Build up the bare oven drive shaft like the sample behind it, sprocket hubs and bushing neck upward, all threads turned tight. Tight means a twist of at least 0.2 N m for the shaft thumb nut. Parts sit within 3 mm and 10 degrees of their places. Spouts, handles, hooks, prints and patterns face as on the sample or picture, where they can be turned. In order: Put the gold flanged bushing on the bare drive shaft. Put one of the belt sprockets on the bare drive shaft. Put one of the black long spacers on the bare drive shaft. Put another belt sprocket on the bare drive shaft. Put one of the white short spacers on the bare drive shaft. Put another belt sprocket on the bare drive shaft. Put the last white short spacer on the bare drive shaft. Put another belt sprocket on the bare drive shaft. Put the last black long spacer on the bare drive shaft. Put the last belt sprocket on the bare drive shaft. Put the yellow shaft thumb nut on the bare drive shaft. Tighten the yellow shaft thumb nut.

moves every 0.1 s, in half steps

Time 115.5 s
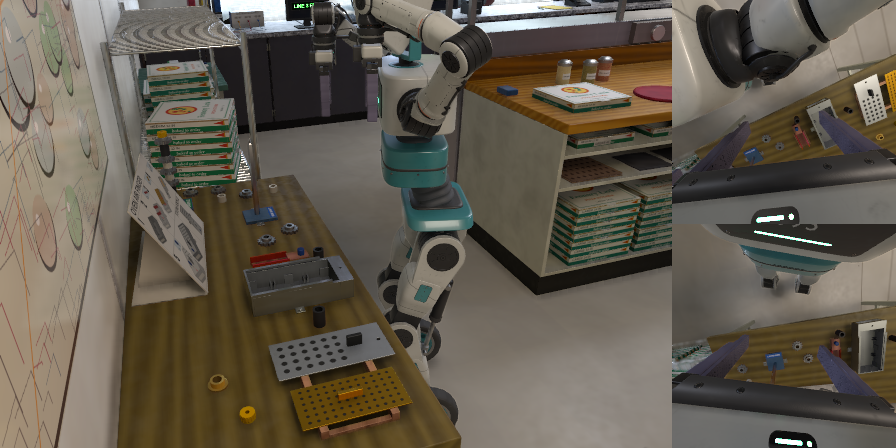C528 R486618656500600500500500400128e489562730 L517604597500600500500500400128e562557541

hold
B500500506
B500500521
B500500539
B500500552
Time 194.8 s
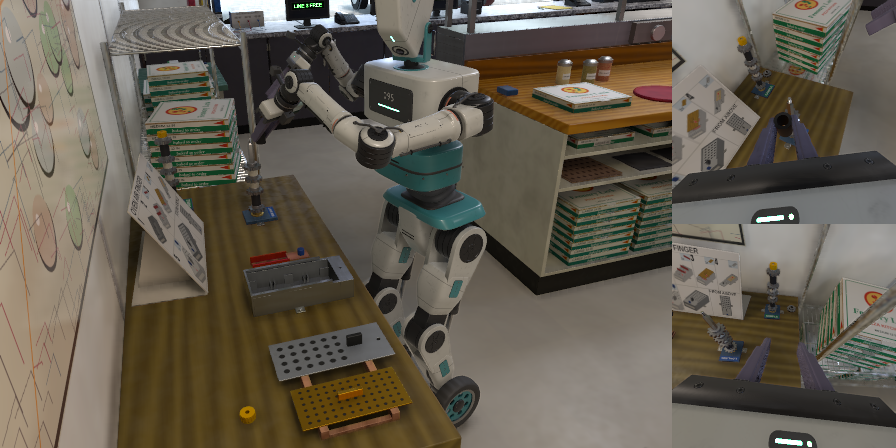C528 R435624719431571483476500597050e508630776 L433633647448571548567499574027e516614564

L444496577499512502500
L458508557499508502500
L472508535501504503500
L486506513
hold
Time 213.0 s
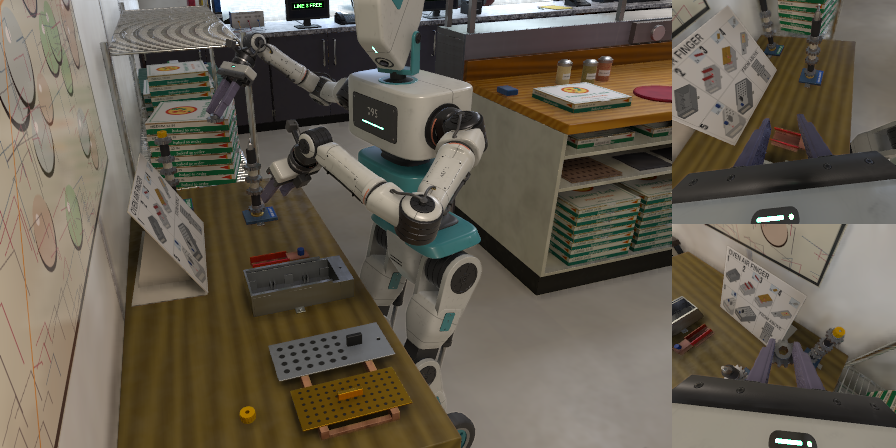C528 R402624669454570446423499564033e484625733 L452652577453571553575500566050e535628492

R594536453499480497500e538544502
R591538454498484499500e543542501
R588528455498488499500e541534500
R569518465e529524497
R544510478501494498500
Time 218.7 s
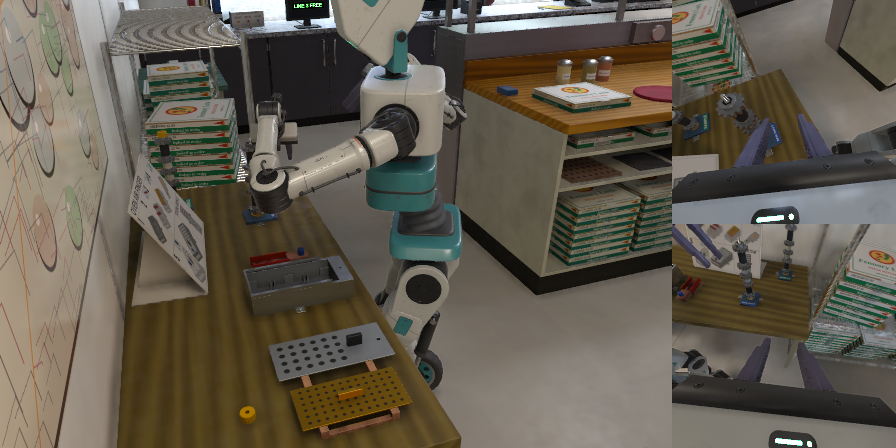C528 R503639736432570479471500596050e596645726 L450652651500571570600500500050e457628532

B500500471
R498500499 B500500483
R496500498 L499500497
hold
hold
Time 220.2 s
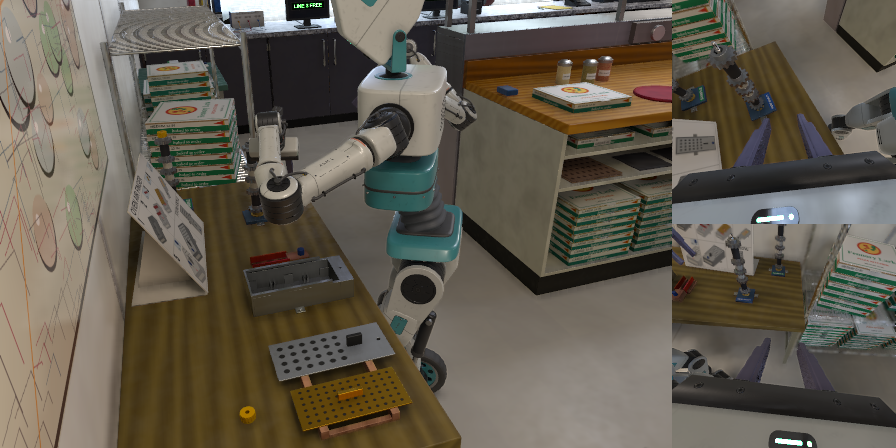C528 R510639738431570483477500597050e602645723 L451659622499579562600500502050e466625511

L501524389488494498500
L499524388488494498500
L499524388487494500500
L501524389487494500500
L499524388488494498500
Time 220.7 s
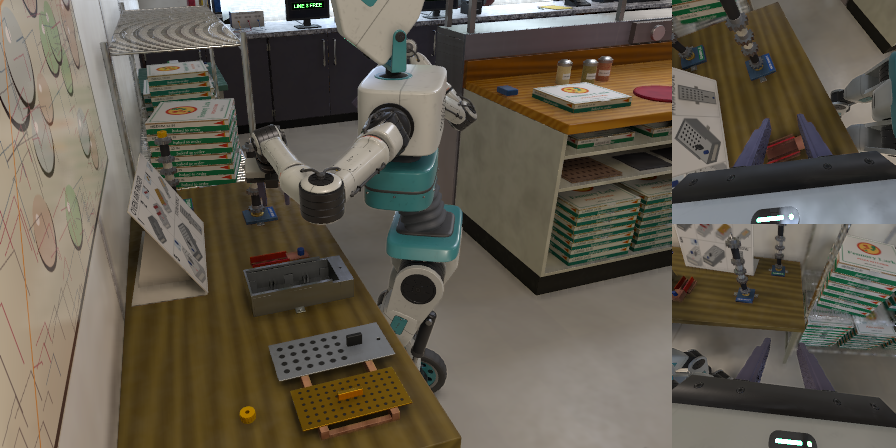C528 R510639738431570483477500597050e602645723 L451665591495585552600500508050e488615492

L500524386488494498500
L500522386488494498500
L501522389488494498500
L499524388486494497500
L500524386486494497500e561464492
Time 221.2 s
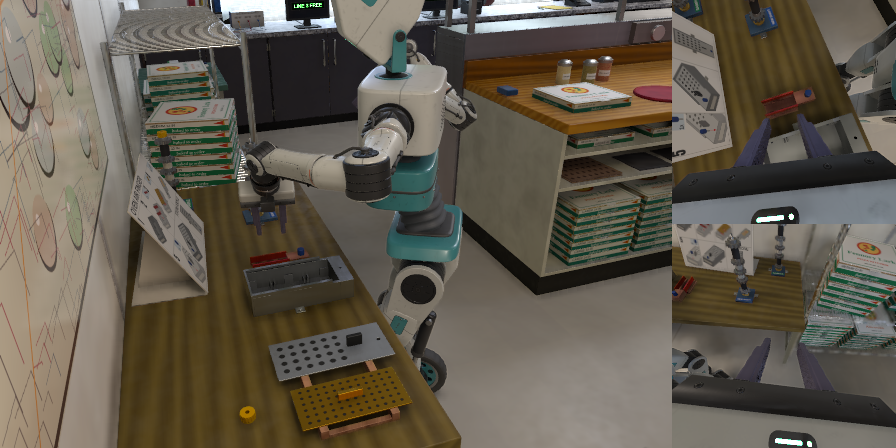C528 R510639738431570483477500597050e602645723 L451671561494591542599500514050e510601484

L502524387488494498500e557470497
L501522389487494500500e551476498
L500522386488494498500
L500522386488494498500
L500524386486494497500
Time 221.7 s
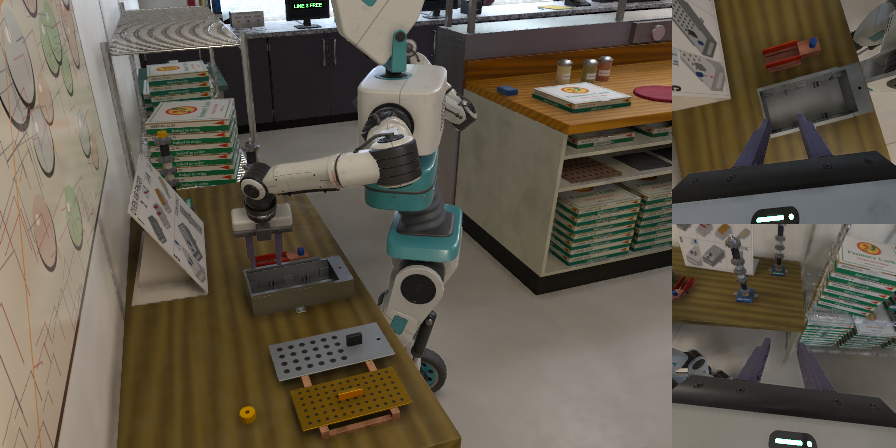C528 R510639738431570483477500597050e602645723 L450678530494595532598500519050e522594484

L499522388486494497500
L502522387486494497500
L502522387488492498500
L502522387488492498500
L502522387486494497500
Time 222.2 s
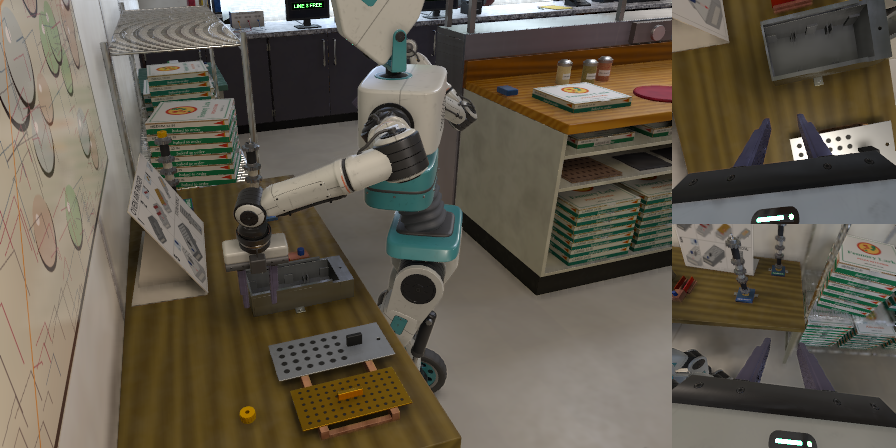C528 R510639738431570483477500597050e602645723 L450684499494598521597500526050e525592485

L501522389487494495500e492510498
L501524389489494496500e486516497
L500522386488494498500e481516497
L500522386486494497500
L501522389487492495500
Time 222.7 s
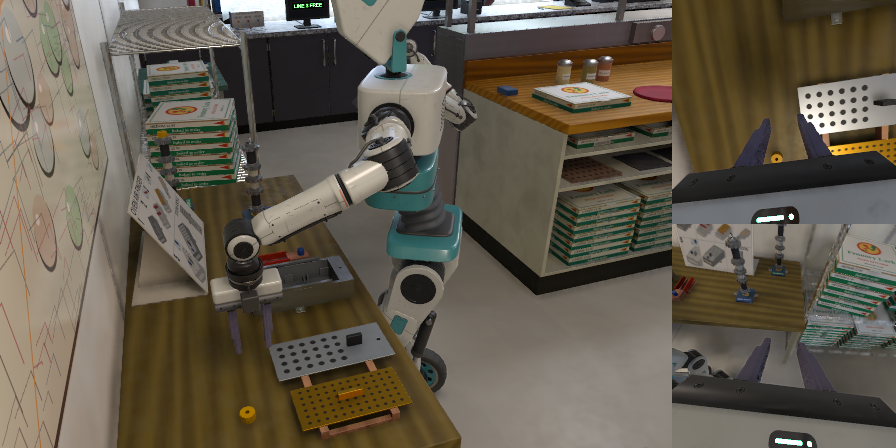C528 R510639738431570483477500597050e602645723 L450690465498600509595499532050e518597484

L501522389487492495500
L502520392488494498500
L502520401488496498500
L502514426490496497500
L500510454
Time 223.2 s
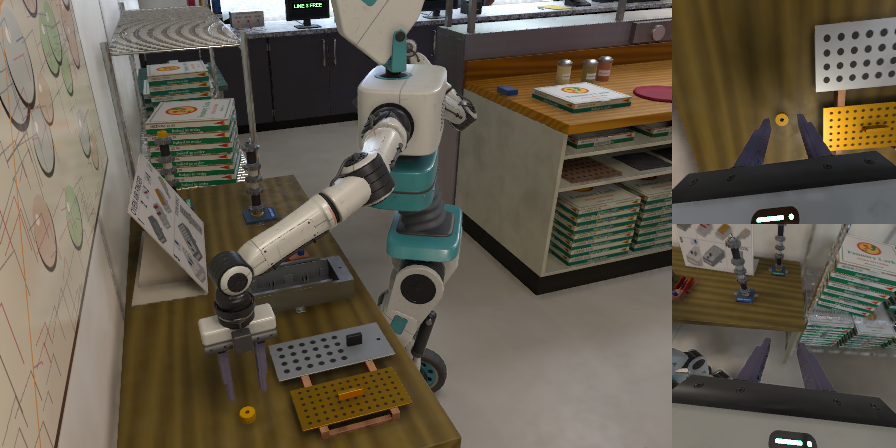C528 R510639738431570483477500597050e602645723 L451694444500600502593499536050e509603484

L499504477496498500500
hold
hold
hold
L500510500500498500500
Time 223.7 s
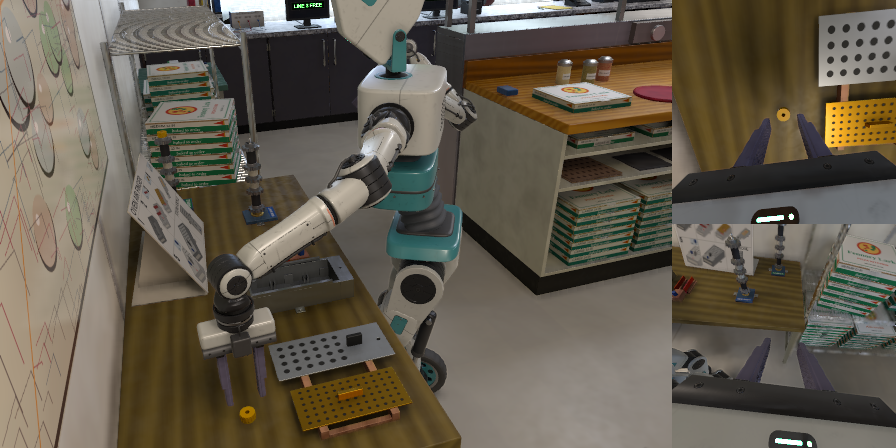C528 R510639738431570483477500597050e602645723 L450695442500600500593500536050e508604485

L498522499500494500500
L497534501500490500500
L497542501500488500500
L499540502500490500500
L500532500500492500500
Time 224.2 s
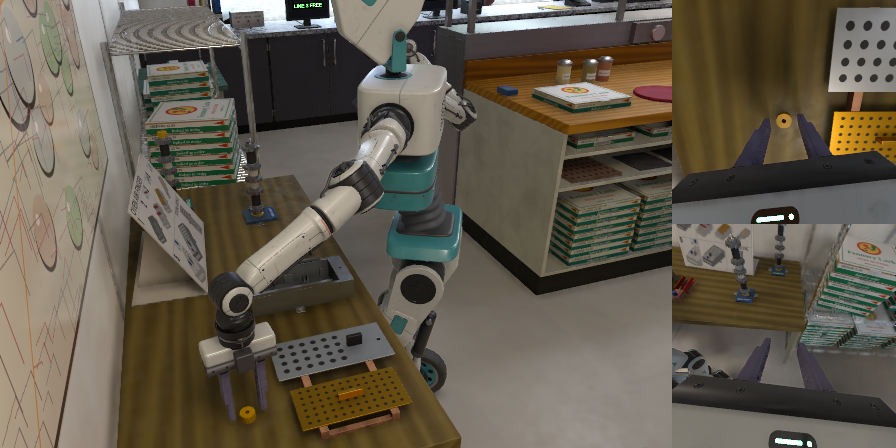C528 R510639738431571483477500597050e602645723 L450704442500600500590500545050e504607485

L500524500
L500518500
L499510502
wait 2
L500500500500500500460
L500500500500500500460
L500500500500500500460
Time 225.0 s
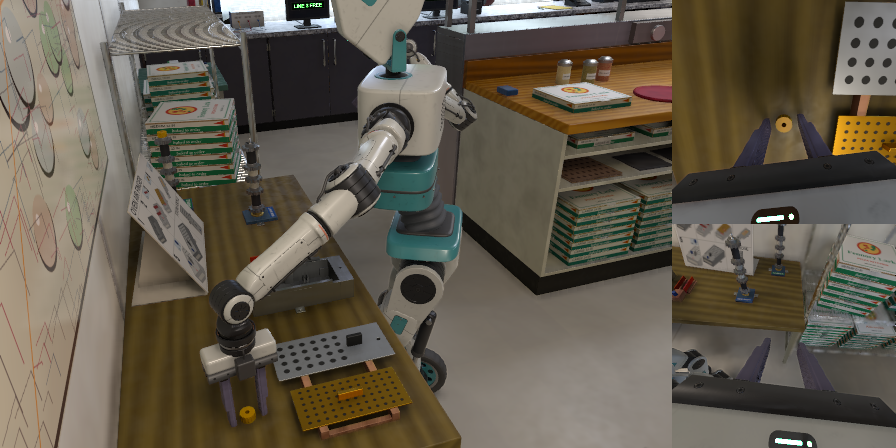C528 R510639738431571483477500597050e602645723 L450708442500600500589500545050e503609486

hold
hold
L500500500500500500472
L498498499
L499486497
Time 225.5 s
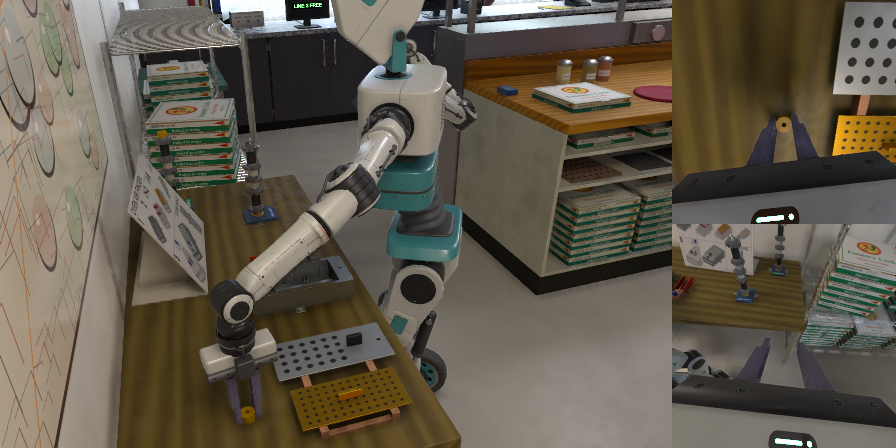C528 R510639738431571483477500597050e602645723 L450707442500600500589500545027e503609486

L500468500
L501444507500498500500
L497430521500494500500
L494430549500484500500
L490442577500474500500e546466495
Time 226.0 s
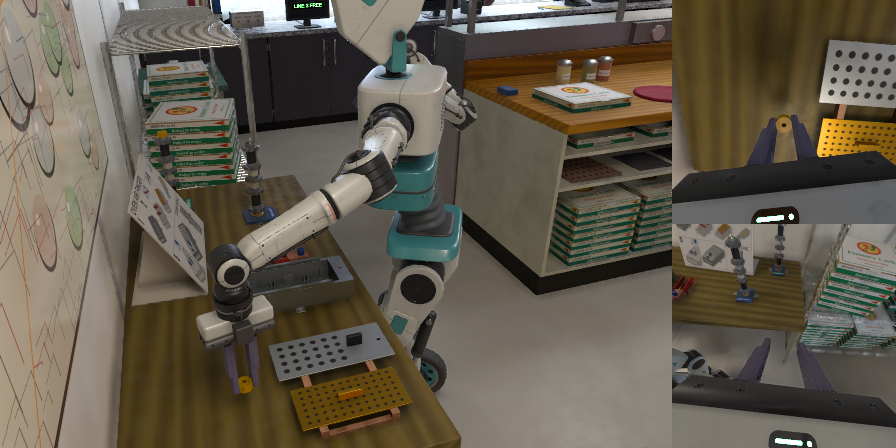C528 R510639738431571484477500597050e602645723 L449691449500600499585501553027e511601484

L488456594500470500500e538472498
L488466601503468499500e528482499
L487472602503466499500
L486472604503464499500
L486470604502466501500
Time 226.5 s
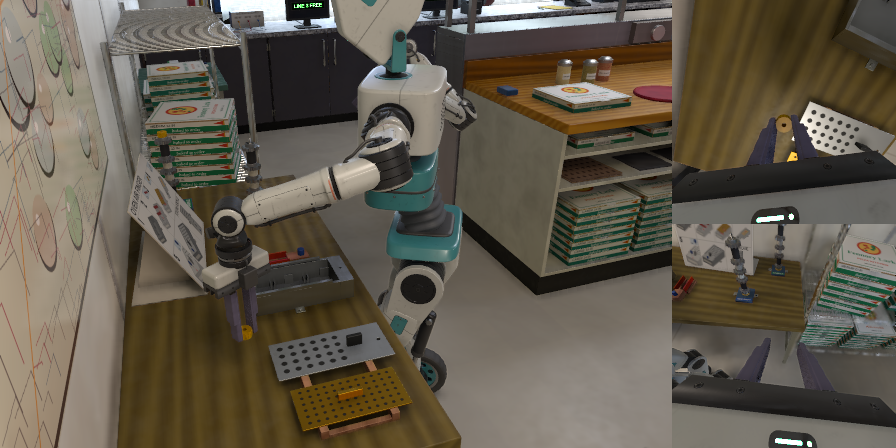C528 R510639738431571484477500597050e602645723 L446682477500600499565501576027e518596484

L486470604502466501500
L486472604503464499500
L486472604503464499500
L486470604503466499500
L487470602501466498500
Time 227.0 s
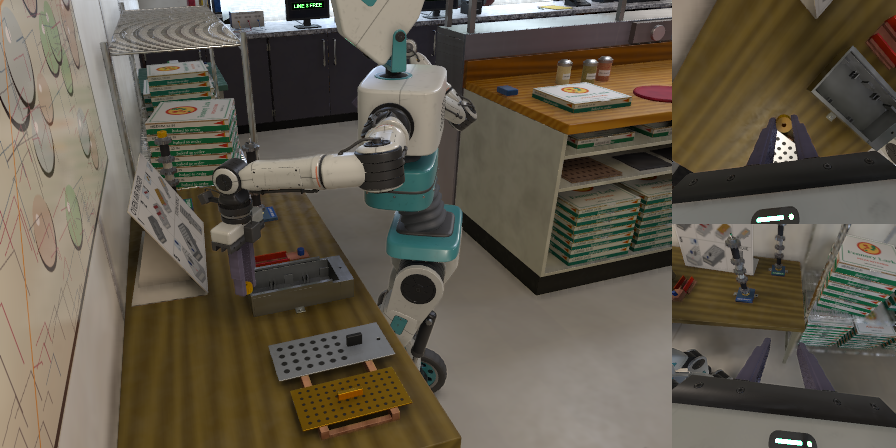C528 R510639738431571484477500597050e602645723 L443674505500600499537500593027e515596484

L485470603501466498500
L485470603502466501500
L487470602502464501500
L487472602500464500500
L485472603501466498500
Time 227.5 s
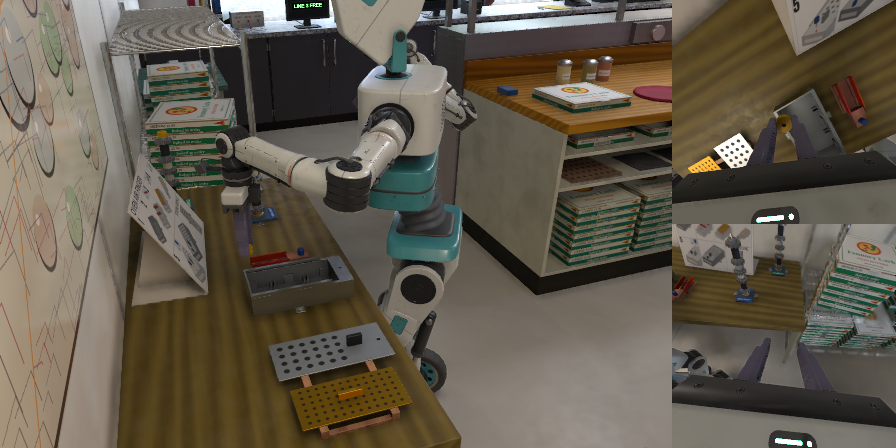C528 R510639738431571484477500597050e602645723 L439665536500600499503501600027e495610488

L485470603503466499500
L487470602502466501500e413540543
L487470602500466500500e410530553
L486470604500464500500e411512559
L486472604501464498500e415488563
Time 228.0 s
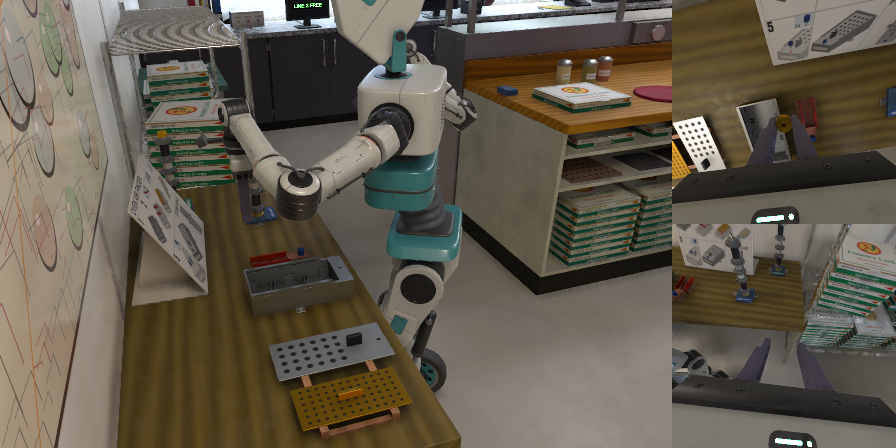C528 R510639738431571484477500597050e602645723 L436657561500600500474500597027e476617500

L486470604501466498500e425468562
L486470604502466501500e432456566
L487470602502466501500e439448567
Re501502503 L487470602502466501500e448440570
L485470603502466501500e455436574
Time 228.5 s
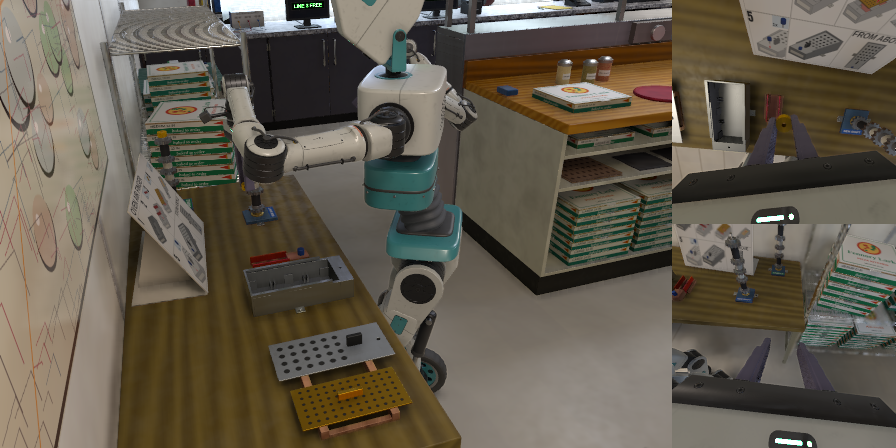C528 R510639738431571484477500597050e602645723 L433649590500600499445501583027e458604519

L486470602502464501500e462434582
L487470602502464501500e469440586
L486470604502466501500
L485470603502468501500
L486470602502466501500
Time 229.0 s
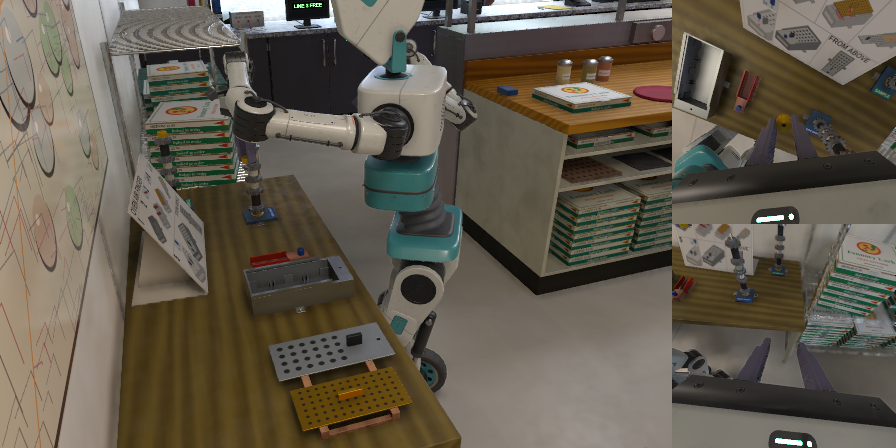C528 R510639738431571484477500597050e602645723 L430641618501600500421501561027e449591544

L487470602502466501500
L487470602502466501500
L486476604502466501500
L485484603502466501500
L484498601502466501500
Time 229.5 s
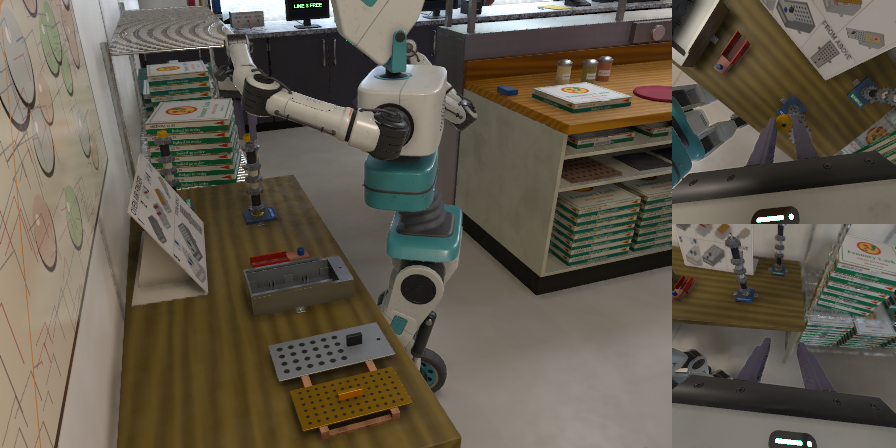C528 R510639738431571484477500597050e602645723 L427635646501600500405501533027e450585574

L486508593501468503500
L490510568501476503500
L493508542502486501500
L495504518502494501500
L497502505500498500500
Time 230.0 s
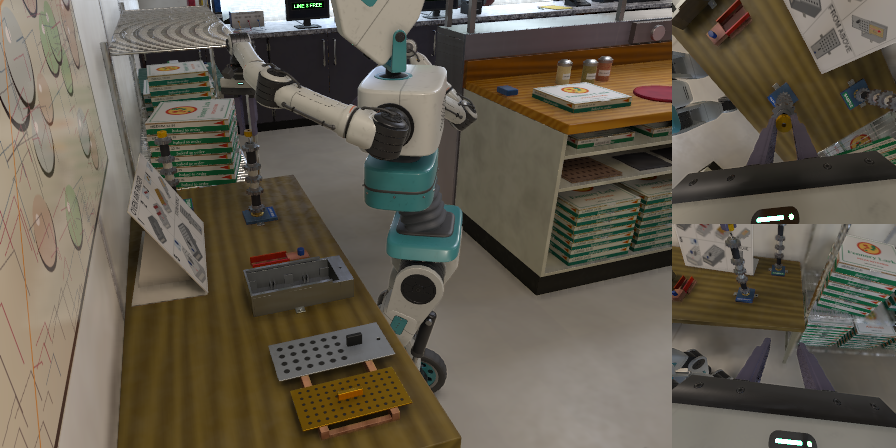C528 R510639738431571484477500597050e602645723 L425636659500600500401500517027e456585592

hold
hold
L499508497
L499516497
L500518500
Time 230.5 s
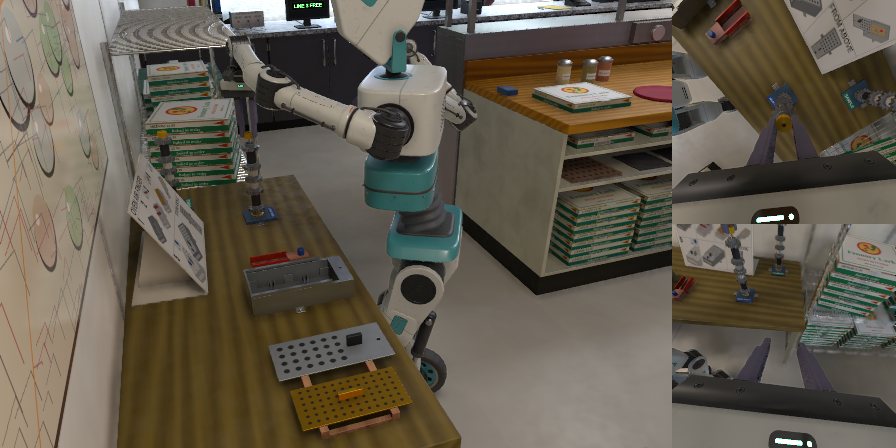C528 R510639738431571483477500597050e602645723 L425639659500600500401500517027e455587592

L500516500
L500516500
L500514500
L500508500
hold
hold
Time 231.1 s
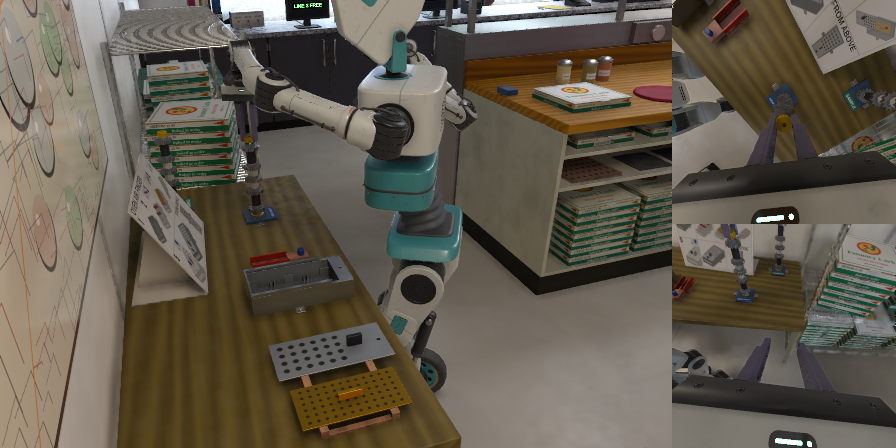C528 R510639738431570483477500597050e602645723 L425641659500600500401500517027e455588591

L500504500500532500500
L500504500500564500500
L500504500500586500500
L500504500500600500500
L500504500500606500500
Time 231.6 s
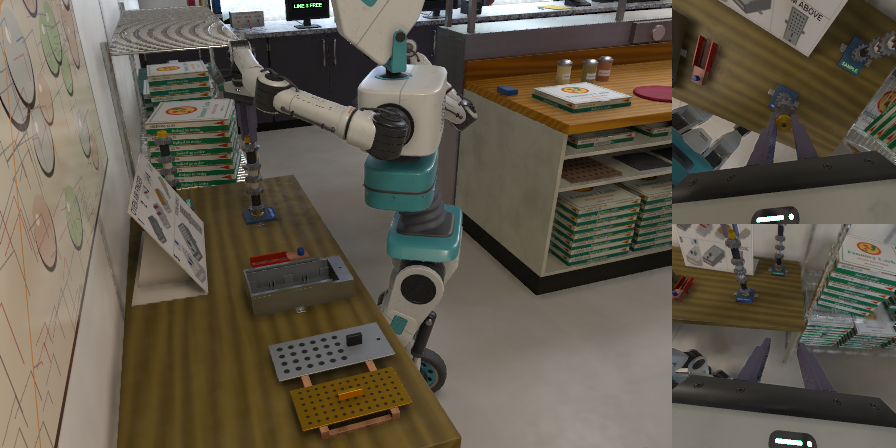C528 R510639738431570483477500597050e602645723 L425641659500600500428500569027e455589592

L500504500500608500500
L500504500500608500500
L500504500500608500500
L500504500500608500500
L501504498500608500500
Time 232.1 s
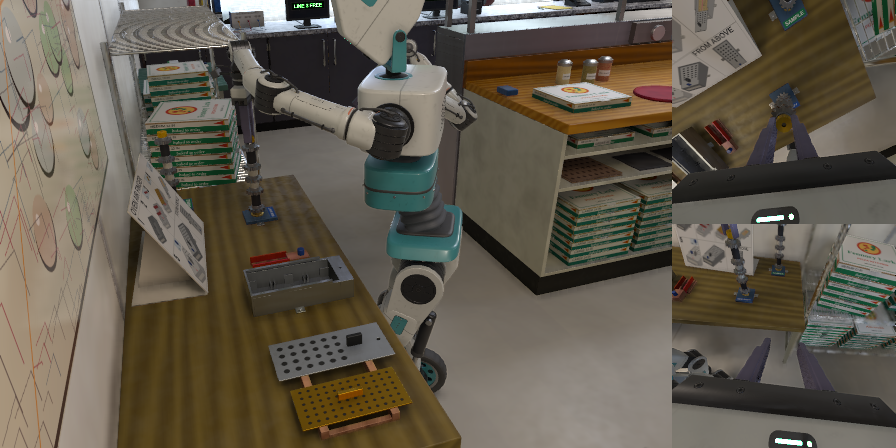C528 R510639738431570483477500597050e602645723 L425641659500600500519500598027e455589592

L501504498500608500500
L501504498500608500500
L501504498502608501500
L501504498500608500500
L501504498500608500500
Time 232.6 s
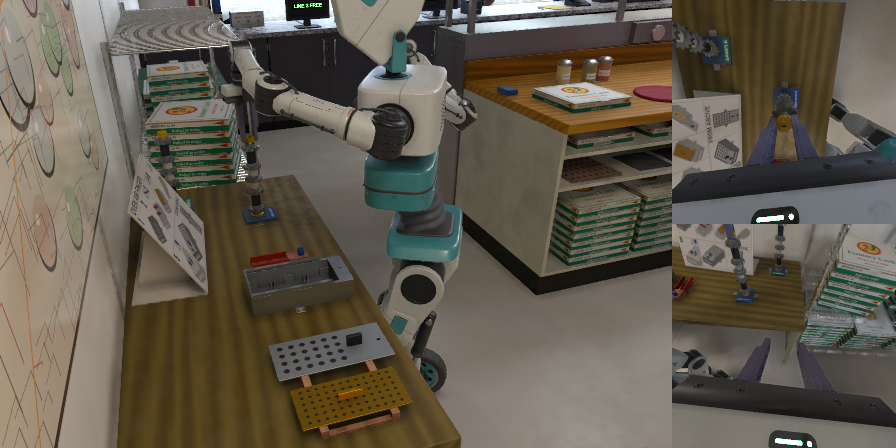C528 R510639738431570483477500597050e602645723 L425642659500600500593500537027e454590592

L501504498500608500500
L499504497498608499500
L499504497498608499500
L499504497500608500500
L499504497500608500500
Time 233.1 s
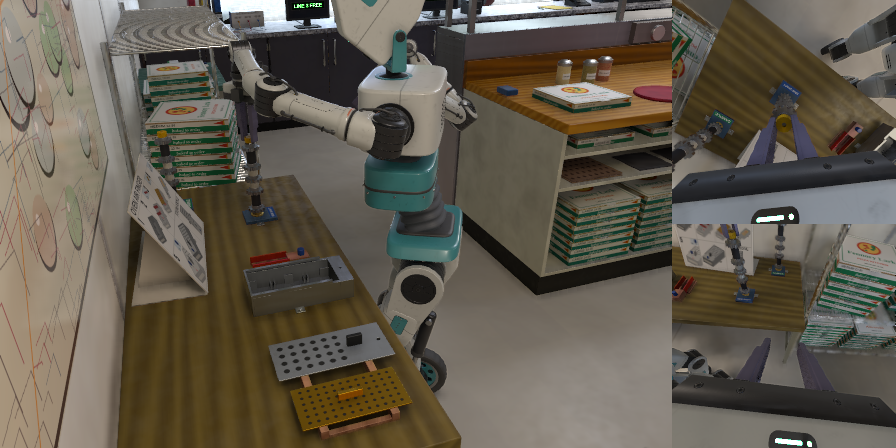C528 R510639738431570483477500597050e602645723 L425642659500600501575500434027e454591592

L499504497499608502500
L498504499499608502500
L498504499499608502500
L498504499499608502500
L498504499499606502500
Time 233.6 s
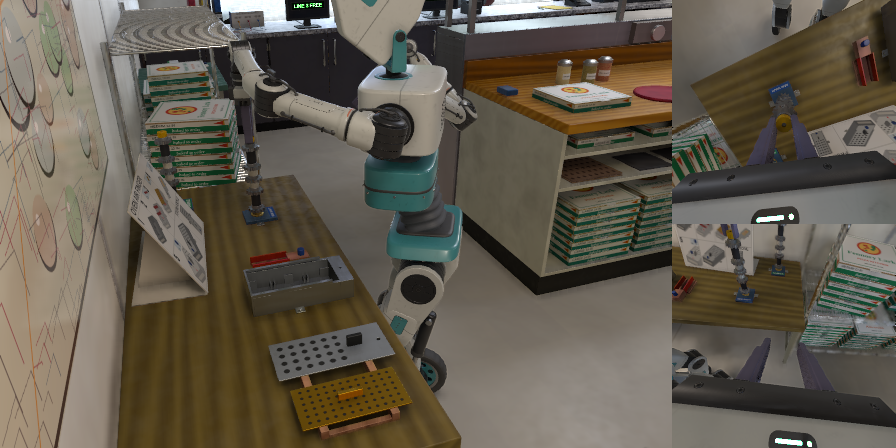C528 R510639738431570483477500597050e602645723 L425642659500600500495500400027e454591592

L498504499499604502500
L498504499500594500500
L498504499500578500500
L498504499500546500500
L498504499500518500500
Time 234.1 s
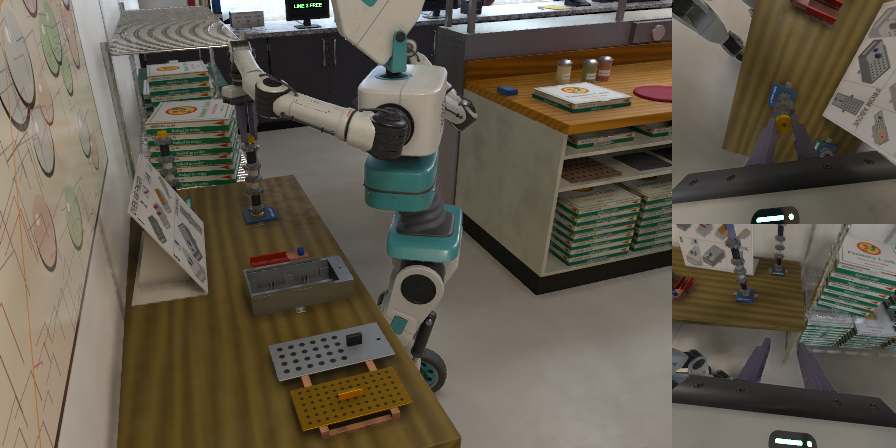C528 R510639738431570483477500597050e602645723 L425642659500600500428500430027e454592592

hold
hold
L498504499500500500515
hold
hold
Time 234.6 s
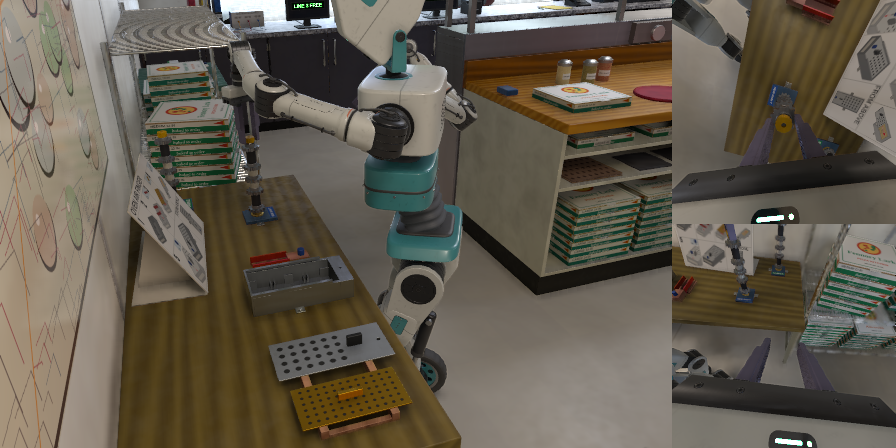C528 R510639738431570483477500597050e602645723 L425642659500600500428500431042e454592592

L500502500
L502500501500494500500
L500500500500468500500
L500500500500438500500
L500500500500412500500
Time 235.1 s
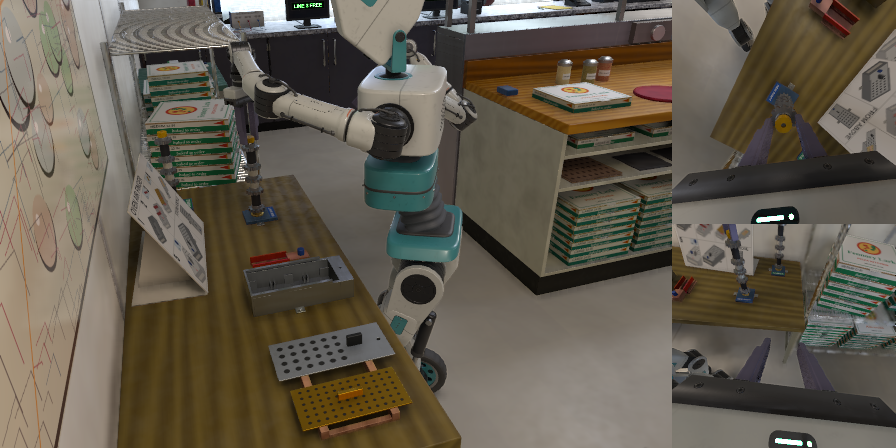C528 R510639738431571483477500597050e602645723 L425642659500600500453500412042e454592592

L500500500500398500500
L500500500500392500500
L500500500500390500500
L500500500500390500500
L500500500500392500500
